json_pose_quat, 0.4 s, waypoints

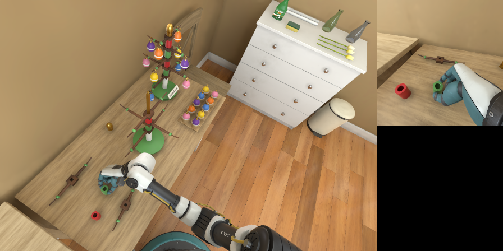R 515 -166 32, 0 57 -82, 100 -1 0, 13, tips 15 26 125, 15 63 126, 7 44 73, -10 41 66, -21 39 59. Base. Camera 240 -88 904, 14 -52 -84, -86 -49 16
{"arm": {"position": [0.515, -0.166, 0.032], "rotation": [0.213, -0.676, -0.672, -0.213], "gripper": 0.013, "thumb": [0.015, 0.026, 0.125], "index": [0.015, 0.063, 0.126], "middle": [0.007, 0.044, 0.073], "ring": [-0.010, 0.041, 0.066], "little": [-0.021, 0.039, 0.059]}, "base": [0.000, 0.000, 0.000]}

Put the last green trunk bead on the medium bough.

{"arm": {"position": [0.515, -0.166, 0.047], "gripper": 0.000, "thumb": [0.016, 0.041, 0.121], "index": [0.017, 0.049, 0.122], "middle": [0.007, 0.044, 0.068], "ring": [-0.010, 0.041, 0.061], "little": [-0.020, 0.039, 0.055]}}
